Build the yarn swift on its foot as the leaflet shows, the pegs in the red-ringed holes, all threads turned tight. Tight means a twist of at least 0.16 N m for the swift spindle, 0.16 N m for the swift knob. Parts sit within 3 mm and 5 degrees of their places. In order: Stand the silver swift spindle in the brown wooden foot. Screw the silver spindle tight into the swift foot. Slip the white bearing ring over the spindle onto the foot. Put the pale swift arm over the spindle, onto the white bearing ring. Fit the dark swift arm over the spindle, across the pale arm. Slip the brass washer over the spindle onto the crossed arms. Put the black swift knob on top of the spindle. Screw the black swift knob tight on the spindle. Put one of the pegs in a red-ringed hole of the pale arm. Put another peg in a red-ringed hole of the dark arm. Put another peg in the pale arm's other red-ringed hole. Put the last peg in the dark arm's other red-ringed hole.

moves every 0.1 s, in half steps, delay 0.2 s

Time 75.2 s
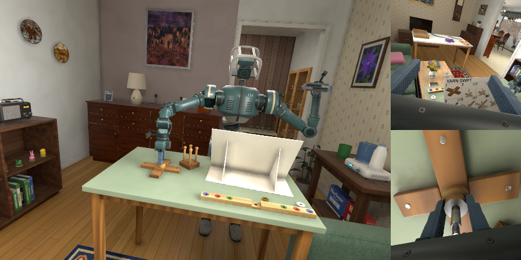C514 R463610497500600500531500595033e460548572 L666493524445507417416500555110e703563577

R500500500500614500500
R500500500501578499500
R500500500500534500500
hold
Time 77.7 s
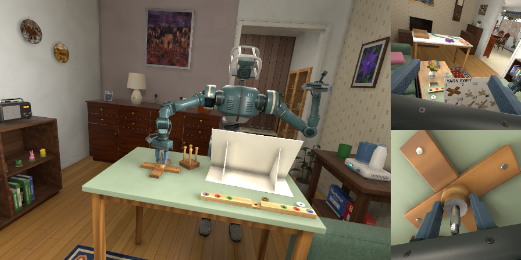C514 R463610497500600500405500532044e459546572 L666493524445507417416500555110e703563577

R500502500500386500500
R501500499500386500500
R501498499499384499500
R500500500499384499500
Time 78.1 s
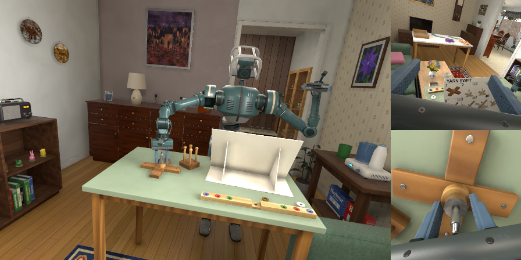C514 R463610497500600501412500453044e459545571 L666493524445507417416500555110e703563577

R499500501499384501500
R500500500499386501500
R500500500500386500500
R500500500500386500500e498488496
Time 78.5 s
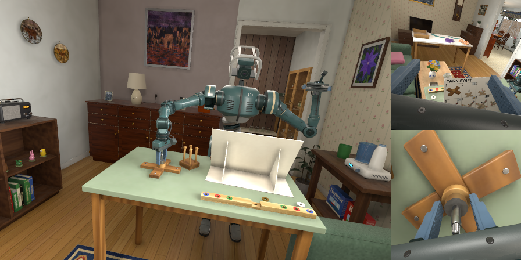C514 R463610497500600500475500403044e459544571 L666493524445507417416500555110e703563577

R500500500500384500500
R500500500500384500500
R500500500500386500500
R499500499500386500500
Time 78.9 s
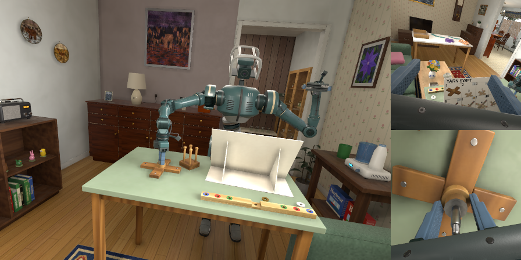C514 R463610497500600500554500416044e458542571 L666493524445507417416500555110e703563577

R500500500500388500500
R500500500500422500500
R500500500500464500500
hold
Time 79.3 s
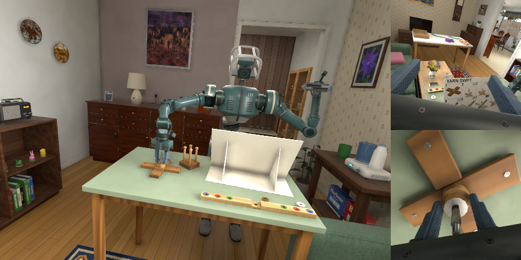C514 R463610497500600500598500479044e458541571 L666493524445507417416500555110e703563577

hold
R501500501500502500460
R501500501500502500460
R500500500500500500460
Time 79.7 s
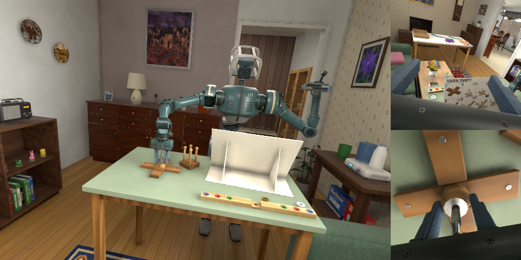C514 R463610497500600500599500487044e458541571 L666493524445507417416500555110e703563577

hold
R500500500500502500500
R500500500500536500500
R500500500501580499500
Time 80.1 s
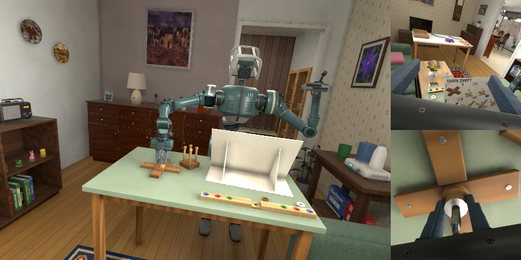C514 R463610497500600500599500487033e458541571 L666493524445507417416500555110e703563577

R500500500501608499500
R500500500500614500500
R500500500500614500500
R500500500500614500500
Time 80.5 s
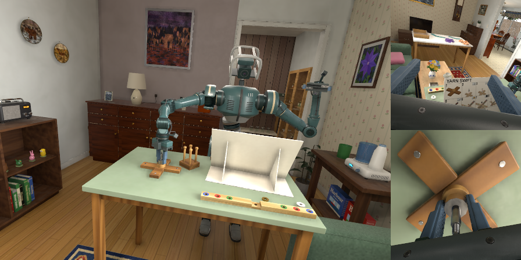C514 R463610497500600500576500435033e458542571 L666493524445507417416500555110e703563577

R500500500500614500500
R500500500500614500500
R500500500500614500500
R500500500500614500500
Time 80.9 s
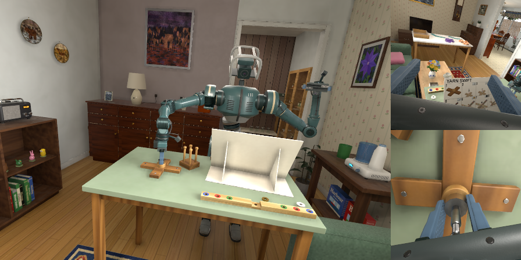C514 R463610497500600500505500400033e459543571 L666493524445507417416500555110e703563577

R500500500501614499500
R500500500501614499500
R500500500501614499500
R500500500501614499500
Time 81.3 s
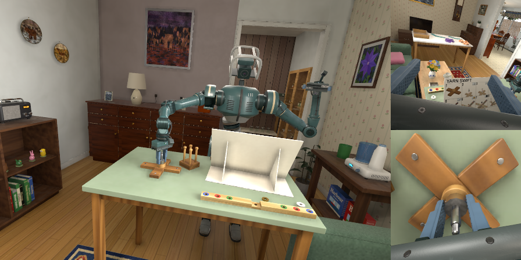C514 R463610497500600500431500428033e459544571 L666493524445507417416500555110e703563577

R500500500501614499500
R500500500501614499500
R501500501501614499500
R501500501501614499500e499498501
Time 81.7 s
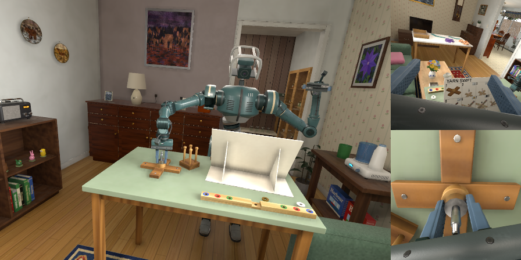C514 R463610497500600500401500510033e459546571 L666493524445507417416500555110e703563577

R501500501501612499500
R501500501501612499500
R501500501501614499500
R501500501501614499500
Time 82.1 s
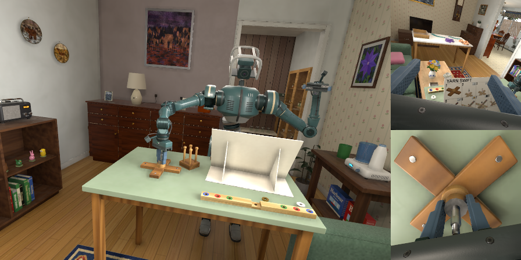C514 R463610497500600500439500579033e459546571 L666493524445507417416500555110e703563577

R501500501500596500500
R501500501500574500500
R500500500501562499500
R500500500500558500500
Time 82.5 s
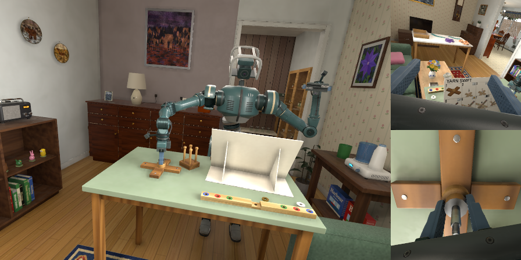C514 R463610497500600500502500600033e459547571 L666493524445507417416500555110e703563577

R500500500500542500500
hold
hold
R500500500500502500511 L500500500500500500460
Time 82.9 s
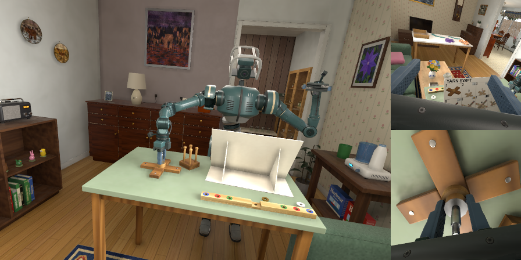C514 R463610497500600500530500595033e460547571 L666493524445507417416500555110e703563577

L500500500500500500460
L500500500500500500460
L500500500500500500460
L500500500500500500466
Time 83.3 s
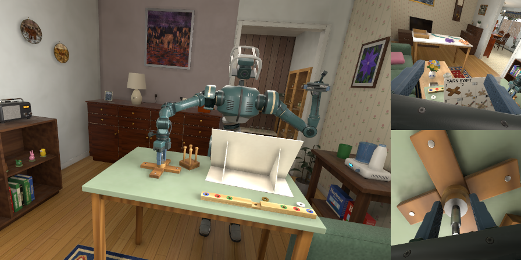C514 R463610497500600500531500595044e460547571 L666493524445507417416500555088e703563577

hold
hold
hold
hold
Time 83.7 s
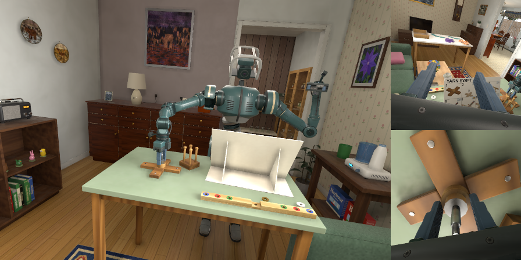C514 R463610497500600500531500595044e460547571 L666493524445507417416500555056e703563577

R500484500 L497512489
R500462500 L494526475
R500430500 L489544456501502499500
R503410500500496500500 L484560441503504497500
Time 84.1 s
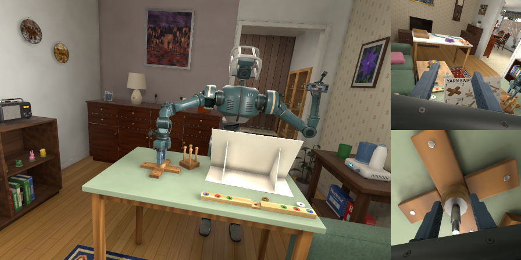C514 R463607497500600500531500595044e459546572 L666495522445507417416500555054e702565577

R510410504499482507500 L481568427507506496500
R520426508496464516500 L480570420510506493500
R527442512495452523500 L479568417514508488500
R529450511495448523500 L479566414517510485500
